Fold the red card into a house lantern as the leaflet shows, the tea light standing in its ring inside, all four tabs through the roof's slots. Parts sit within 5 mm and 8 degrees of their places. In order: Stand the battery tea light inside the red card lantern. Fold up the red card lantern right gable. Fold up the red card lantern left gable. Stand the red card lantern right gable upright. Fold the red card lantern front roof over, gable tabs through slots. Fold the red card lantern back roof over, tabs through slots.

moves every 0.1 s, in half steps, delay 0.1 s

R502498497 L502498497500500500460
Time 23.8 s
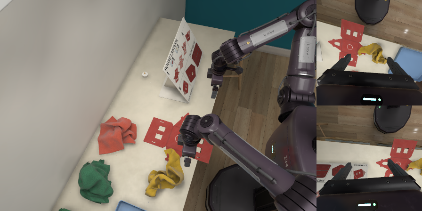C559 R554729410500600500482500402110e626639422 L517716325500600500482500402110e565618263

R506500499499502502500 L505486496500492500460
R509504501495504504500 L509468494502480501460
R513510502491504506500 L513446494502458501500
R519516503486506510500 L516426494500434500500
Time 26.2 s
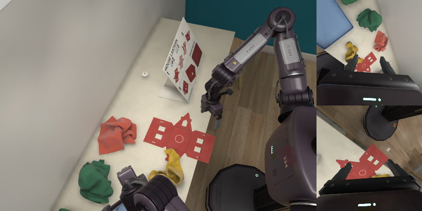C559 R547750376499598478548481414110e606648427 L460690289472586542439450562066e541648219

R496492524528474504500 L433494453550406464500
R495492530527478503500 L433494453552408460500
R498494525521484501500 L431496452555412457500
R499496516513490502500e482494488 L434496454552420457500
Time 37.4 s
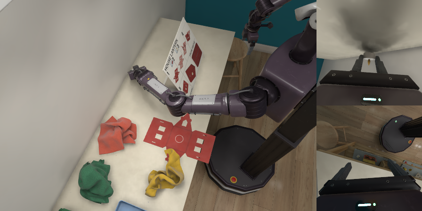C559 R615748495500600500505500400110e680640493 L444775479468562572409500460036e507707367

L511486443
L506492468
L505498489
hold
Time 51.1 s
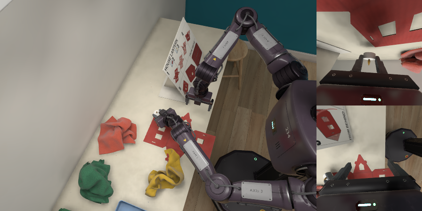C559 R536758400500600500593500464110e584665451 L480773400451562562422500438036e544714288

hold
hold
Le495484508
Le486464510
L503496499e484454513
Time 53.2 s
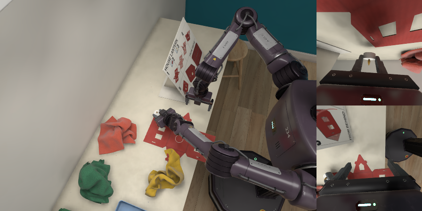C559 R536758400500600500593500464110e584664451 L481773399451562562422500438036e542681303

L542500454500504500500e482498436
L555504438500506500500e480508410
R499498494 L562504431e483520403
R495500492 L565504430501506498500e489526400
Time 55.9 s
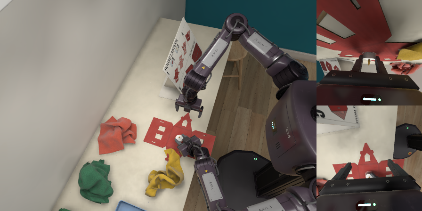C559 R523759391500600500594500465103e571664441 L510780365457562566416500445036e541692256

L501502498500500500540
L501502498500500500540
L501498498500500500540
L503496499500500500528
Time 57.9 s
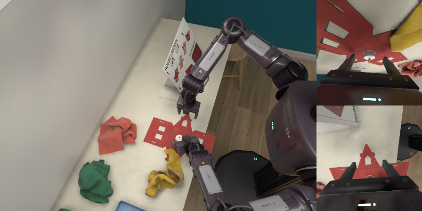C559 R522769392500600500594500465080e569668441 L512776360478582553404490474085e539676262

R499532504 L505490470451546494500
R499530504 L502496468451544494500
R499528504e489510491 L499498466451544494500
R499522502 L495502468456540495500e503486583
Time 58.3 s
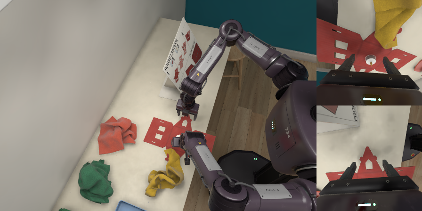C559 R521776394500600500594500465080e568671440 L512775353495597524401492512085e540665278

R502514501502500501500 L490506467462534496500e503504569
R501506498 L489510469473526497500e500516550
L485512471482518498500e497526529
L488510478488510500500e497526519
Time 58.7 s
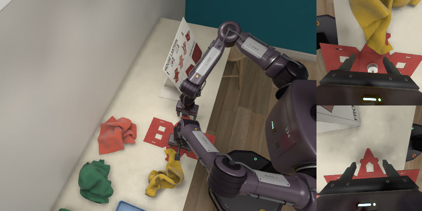C559 R521778394500600500594500465080e567672439 L509777347500600503406499533085e540667288

L494504487493504500500e498518511
L501500496497502501500e498512506
hold
hold
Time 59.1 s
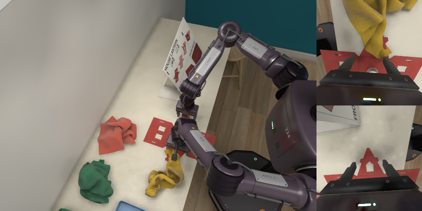C559 R521778394500600500594500465080e567672440 L508778346500600500406500535085e539669289

L502500497
hold
R503502499500500500497
R503506499
R503512499
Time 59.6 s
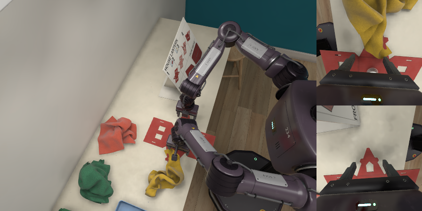C559 R521779394500600500594500465080e567672440 L508778346500600500406500535085e539669289

R503516499
R503518499 L501498498
R502516497500500500497
R502512497
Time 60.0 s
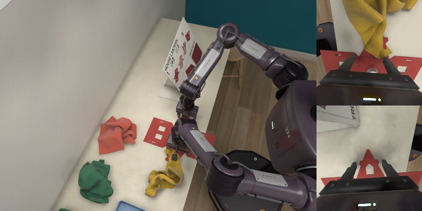C559 R522782394500600500594500465074e566674439 L508778346500600500406500535085e539669289

R501506498500500500497
R503504499
R503504499500500500497
hold
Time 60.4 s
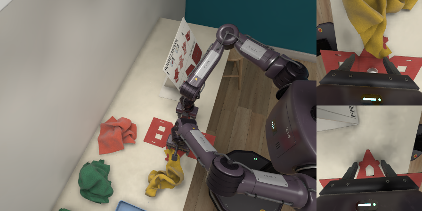C559 R521783394500600500594500465068e566675439 L508778346500600500406500535085e539669289

R503504499500500500497
hold
R503504499500500500497
hold
hold
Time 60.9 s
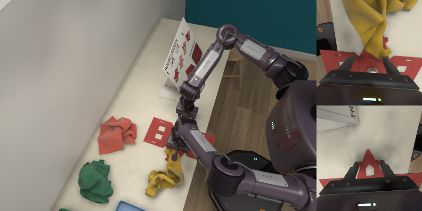C559 R521783394500600500594500465065e566675439 L508778346500600500406500535085e539669289

R504502501
R506502502
R509500504
R513498509
R518498516
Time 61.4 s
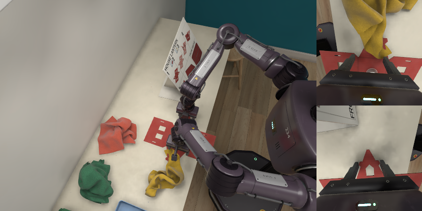C559 R523783395500600500594500465065e568675440 L508778346500600500406500535085e539669289

R520498520
R522498521
R522498521e522514524
R522498521e520516520
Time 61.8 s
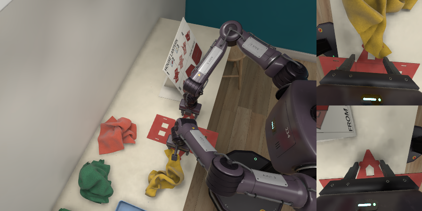C559 R527783400500600500594500465065e573676445 L508778346500600500406500535085e539669289

R521500519e518508516
R517500514e512508510
R512502510e509510508
R507502504e506516506
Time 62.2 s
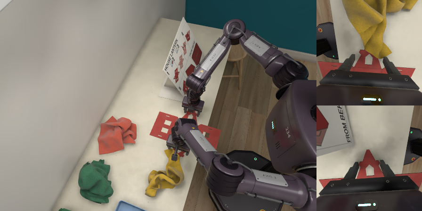C559 R530783404500600500594500465065e577677449 L508778346500600500406500535085e539669289

R505504503e500516500
Re498510499
hold
R503504499
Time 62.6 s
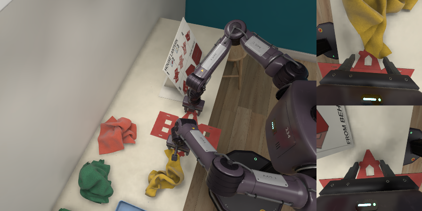C559 R531783404500600500594500465065e578679450 L508778346500600500406500535085e539669289

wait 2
L502504497500500500497
L501508496
L500514493
L501520491
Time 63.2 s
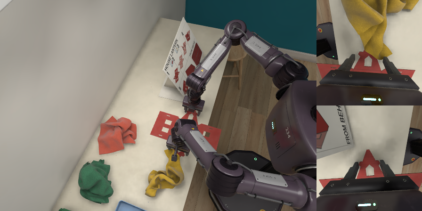C559 R531783404500600500594500465065e578679450 L508780345500600500406500535085e539670289

L502520494
L501514496500500500497
L501508498
L503504499500500500497
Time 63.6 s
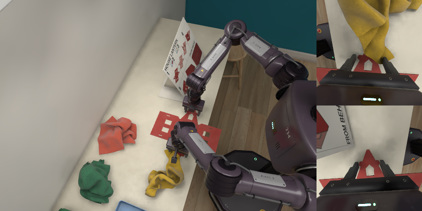C559 R531783404500600500594500465065e578679450 L508784344500600500406500535079e539672289

hold
L503504499502500501497
hold
L503504499500500500497
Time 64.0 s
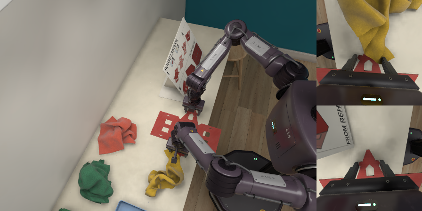C559 R531783404500600500594500465065e578679450 L508784344500600500406500535073e539672289

hold
L500504500502500501497
hold
hold
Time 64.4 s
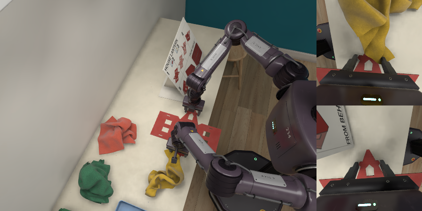C559 R531783404500600500594500465065e578679450 L508784344500600500406500535070e539673289

R501500498504500498500 L500500500496500502500
R501498498509500497500 L500496500492500505500e502504518
R501490498515500495500 L500490500487500506500e504506527
R502484497518500495500 L503484499483500508500e506506538
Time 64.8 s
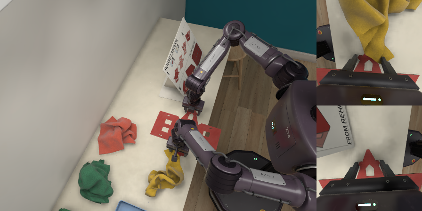C559 R530783405502600507594500465065e574678447 L508783345498600494407500536070e540673292

R502478494515500495500 L506480499486500507500e507502533
R501476491509500497500 L506476502491500503500e504504519
R499474487497500501500 L506472509503500499500e499500494
R495470482487500506500 L507472514515500495500e494496472
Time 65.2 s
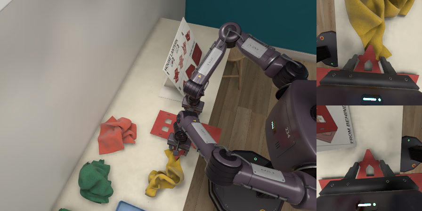C559 R531778404505599513593500464065e570675443 L508778345495599487406500535070e540672295

R493468478478500507500 L508472517522500493500
R493470474473500509500 L511472519525500490500
R491474470471500512500 L512474525527500489500
R490476467471500512500 L513476528525500490500
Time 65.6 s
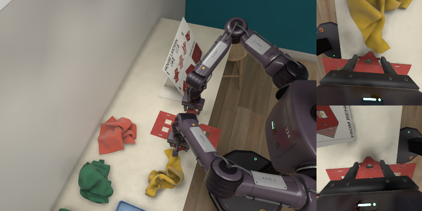C559 R529772399498600495593500464065e579675450 L510772350501600504406500535070e539671285

R490480465469500511500 L514482530524500492500
R490486465469500511500 L514486530522500493500
R488492463468500512500 L514492533520500492500
R489496462466500511500 L514496533520500492500
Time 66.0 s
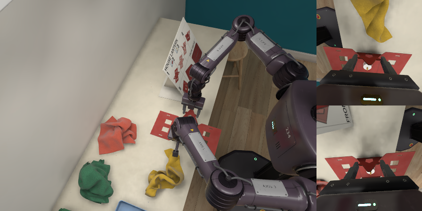C559 R526768392489596473593500465065e588678456 L513768357508598520406500535070e538673279

R490502465467500510500 L514502530519500493500
R492504468472500510500 L513506528518500495500
R495504478480500508500 L510506518512500496500
R497504486488500504500 L505506508507500497500
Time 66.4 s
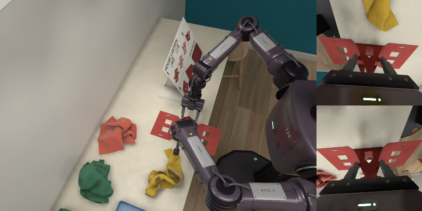C559 R524769386482587454594500465065e594682459 L515769363512594532406500535070e537677277

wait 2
L501502496
hold
R503500499500500500521 L501502496500500500510
hold
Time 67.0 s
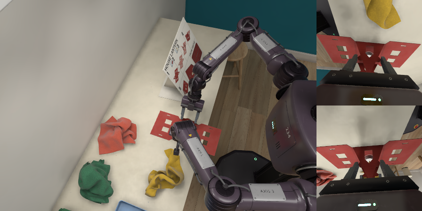C559 R523769385482586452594500465065e594683459 L515769364513593533407500536070e537678276

hold
hold
hold
hold
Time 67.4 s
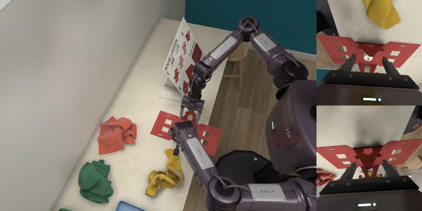C559 R523769385482586452594500465086e594683459 L515769364513593533407500536080e537678276

R501498498500502500500 L505498496501498503500
R502498504499510494500 L514496490504494505500
R502498511498520489500 L528496480507488507500
R503500521493534481500e507498504 L546494466513480513500e510506411
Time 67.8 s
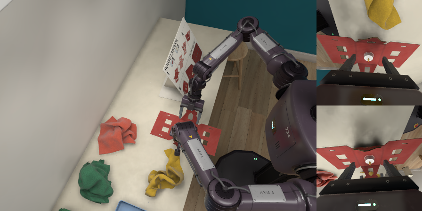C559 R523769386482586452591497460086e595683459 L517769363510593535405497532080e538678270

R502500530489546476500e514500504 L563492455520472518500e522512393
R503498535489550473500e517502507 L573492454523470520500e530520395
R505500537488552471500 L577498459523470523500e531530408
R501500532489554469500 L577508462523468523500e534538422
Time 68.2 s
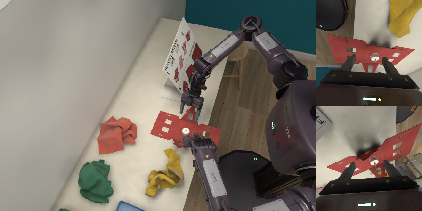C559 R524769393481586452570477432086e600683461 L530768353488587549402481511080e543682247

R501502524489554469500 L576512464523468520500
R501504513489548473500 L564512468520474518500
R504504505489540476500 L552512475516478515500
R502502501490538479500 L545514479516480513500e545568457
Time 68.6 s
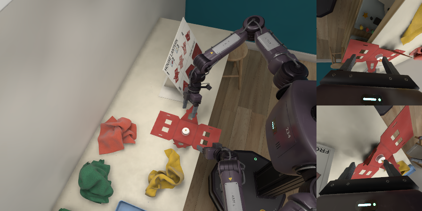C559 R524770398481585451533458415086e602684461 L545770346465575557407467485080e551693234

R503504499492536480500 L534520484514482512500e544576469
R504502498492536480500 L522528485511484512500e532572492
R501502498490536479500 L515530488511484512500e521572509
R500504500490536479500 L511526490510486511500e516564515
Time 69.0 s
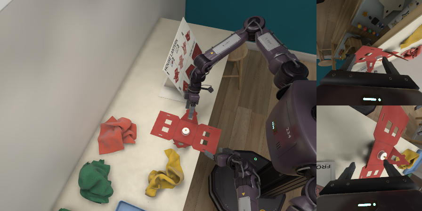C559 R524771398481584450500449414086e602685462 L552775343451566557413462469080e558709231

R502504501489540476500 L506518494506492509500e514546512
R503500499492532480500 L502508497504496505500e509524504
R504500498497518491500
R502498497499508497500
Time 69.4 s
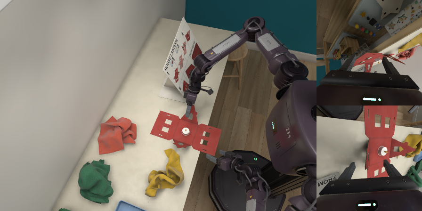C559 R524772399481584449471445421086e603686462 L553779342446562557416460463080e561716233

hold
hold
R503500499500498500460
R503500499500500500460 L500504500
